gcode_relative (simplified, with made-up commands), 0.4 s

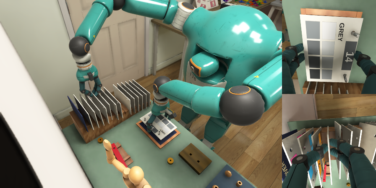R 542 -297 934, 0 0 -100, -100 1 0, 0, tips 0 -9 146, 12 7 148, -12 8 147. L 352 -43 812, 0 -1 -100, 100 1 0, 101, tips 0 61 145, 12 -58 146, -12 -58 146. Base. Camera 728 307 1472, -45 -58 -68, -78 62 -1

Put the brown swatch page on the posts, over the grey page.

T1 M100 (thumb) 0.0 16.6 -11.6
T1 M100 (index) 0.0 -14.6 -7.8
T1 M100 (middle) 0.0 -14.2 -7.8
T2 G91 G1 X0.1 Y-0.3 Z-25.8 A0.0 B0.0 C0.0 S86.2
